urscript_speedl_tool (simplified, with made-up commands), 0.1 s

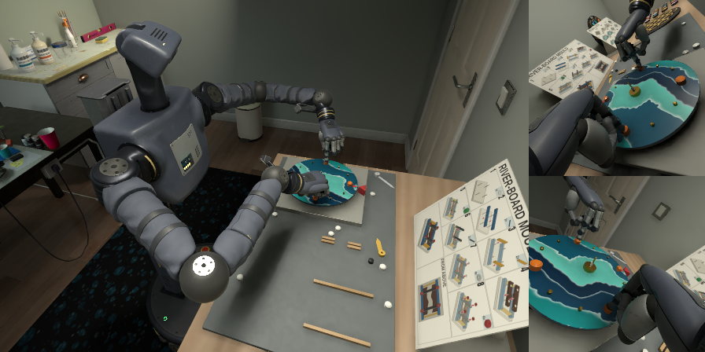R 130 663 696, 23 95 21, 85 -30 42, 0, tips 21 44 80, 18 46 124, 6 44 75, -10 40 66, -23 39 60. L 197 662 886, 0 95 -31, -18 30 94, 0, tips 21 -44 81, 17 -48 125, 6 -43 75, -10 -40 67, -22 -39 59. Base. Camera 742, -3 64 77, 100 5 0

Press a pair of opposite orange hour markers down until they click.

right: speedl(in_tool([0.000, -0.011, 0.024, 0.00, 0.00, 0.00]), a=5)
right: rq_move(255)
right: set_thumb([0.000, 0.000, 0.000])
right: set_index([0.000, 0.000, 0.000])
right: set_middle([0.000, 0.000, 0.000])
right: set_ring([0.000, 0.000, 0.000])
right: set_little([0.000, 0.000, 0.000])
left: speedl(in_tool([0.001, 0.004, 0.024, 0.00, 0.02, -0.03]), a=5)
left: rq_move(255)
left: set_thumb([0.000, 0.000, 0.000])
left: set_index([0.000, 0.000, 0.000])
left: set_middle([0.000, 0.000, 0.000])
left: set_ring([0.000, 0.000, 0.000])
left: set_little([0.000, 0.000, 0.000])
set_base([0.000, 0.000, 0.00])
